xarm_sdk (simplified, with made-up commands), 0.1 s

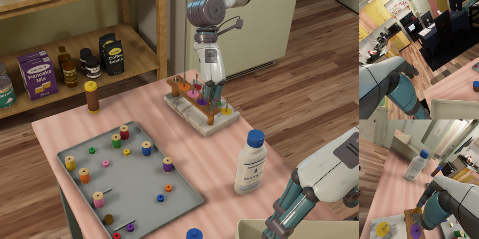R 472 -450 1008, 1 -1 -100, 43 90 -1, 6, tips 21 39 153, 24 77 155, 9 55 79. L 687 158 1330, 0 0 -100, -100 0 0, 119, tips 22 14 152, 30 -130 154, 6 -130 154. Base. Camera 1052 411 1886, -35 -64 -68, -88 47 2
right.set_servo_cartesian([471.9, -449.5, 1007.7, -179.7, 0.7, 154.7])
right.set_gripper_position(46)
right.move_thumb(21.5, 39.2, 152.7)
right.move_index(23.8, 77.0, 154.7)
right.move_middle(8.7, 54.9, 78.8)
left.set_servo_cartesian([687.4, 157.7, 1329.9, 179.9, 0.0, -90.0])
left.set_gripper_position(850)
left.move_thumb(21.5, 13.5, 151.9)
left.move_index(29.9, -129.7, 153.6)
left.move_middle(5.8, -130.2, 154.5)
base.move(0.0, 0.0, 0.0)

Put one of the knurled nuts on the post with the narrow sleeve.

right.set_servo_cartesian([471.2, -449.6, 1007.9, -179.6, 0.7, 154.6])
right.set_gripper_position(0)
right.move_thumb(22.5, 47.9, 150.1)
right.move_index(24.7, 67.3, 152.4)
right.move_middle(8.7, 55.0, 78.7)
left.set_servo_cartesian([686.7, 157.6, 1330.4, 179.9, 0.0, -90.0])
base.move(-0.2, -0.2, 0.0)
